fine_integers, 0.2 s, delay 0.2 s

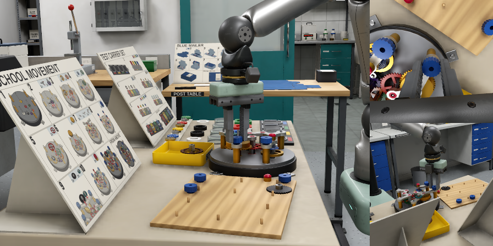R 429 277 90, 0 0 -100, 88 47 0, 24. Base. Camera 410 1383 337, 12 -97 -19, -99 -12 -2
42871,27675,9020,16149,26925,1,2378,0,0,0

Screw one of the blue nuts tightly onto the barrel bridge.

42873,27676,9020,25895,17760,-9,20,4,-3,0
